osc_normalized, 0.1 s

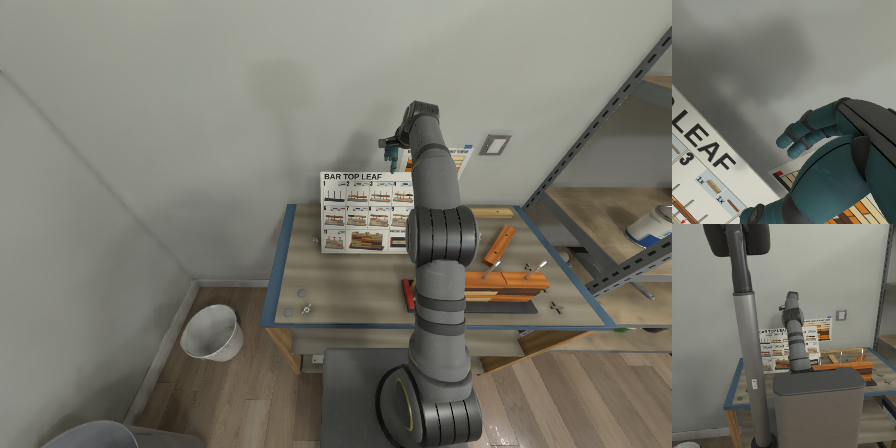R 649 -14 322, 3 0 -100, 100 5 3, 56, tips 13 5 104, 18 73 106, 4 74 105. Base. Head 0 47. Camera 20 159 713, 68 0 -73, 0 -100 0

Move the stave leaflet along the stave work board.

[0.009, 0.013, -0.003, 0.000, 0.000, 0.000, -0.39, 0.000, 0.000, 0.000, 0.000, 0.000, 0.000, 0.000, 0.000, 0.000, 0.000, 0.000, 0.000, 0.000, 0.000]
